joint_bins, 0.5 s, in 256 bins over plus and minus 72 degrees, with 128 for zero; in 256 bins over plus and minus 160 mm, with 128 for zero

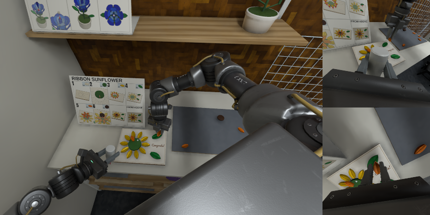R joints 72 30 -107 96 -66 -18 27, 463 -222 74, 0 -1 -100, -79 -61 0, 19. L joints 25 36 -63 106 -20 -11 38, 446 29 134, 35 -84 -42, -92 -38 0, 36. Torso joints 865. Base. Head -29 51. Camera 116 -36 775, 55 -31 -78, -49 -87 0

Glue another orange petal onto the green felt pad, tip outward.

126 102 131 100 126 133 145 24 128 128 128 128 128 128 128 63 128 128 128 128 128 128
